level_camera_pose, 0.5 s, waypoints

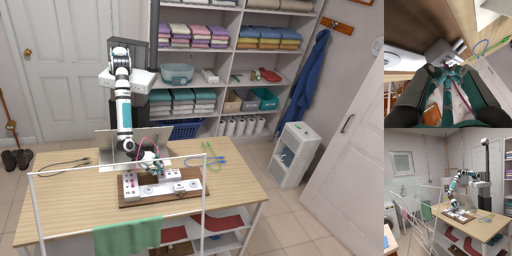R -51 1001 1005, 70 70 14, 69 -71 14, 9, tips 0 -11 145, 10 -3 145, 10 9 146, -9 9 146, -10 -4 145. Base. Camera 1096, 7 57 82, 99 -12 0
R487750501570570514569429514009t500500500i500500500m500500500r500500500l500500500 B500500500

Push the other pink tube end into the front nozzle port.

R487752501562577513576437516000t500502499i496502497m494496497r506495496l504501497
